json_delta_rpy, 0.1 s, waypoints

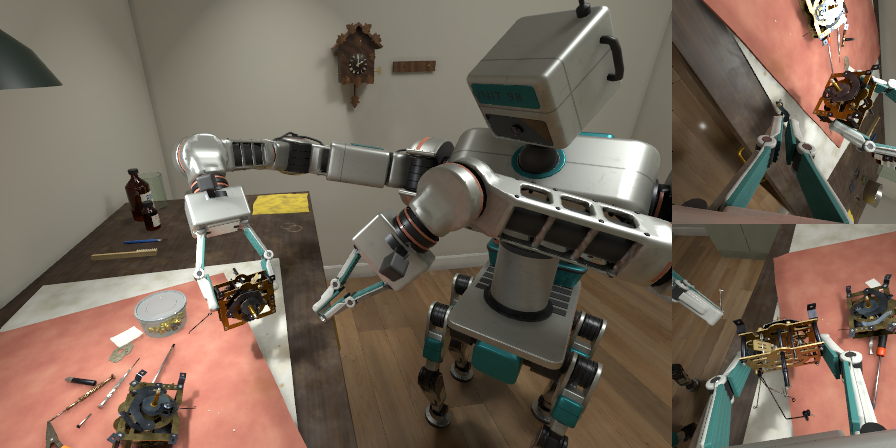R 802 -309 131, 26 64 -72, 93 -37 1, 87. L 740 -181 120, 31 -59 -75, 1 -79 62, 6. Camera 1085 111 468, -72 -56 -41, -61 79 -2

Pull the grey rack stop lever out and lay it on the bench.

{"right": {"position": {"x": 7.8, "y": -6.8, "z": 0.3}, "rotation": {"roll": 0.7, "pitch": -0.2, "yaw": -10.4}, "grip": 0.54}, "left": {"position": {"x": 11.5, "y": 2.5, "z": -2.7}, "rotation": {"roll": -2.6, "pitch": 9.2, "yaw": 12.6}, "grip": 0.00}}
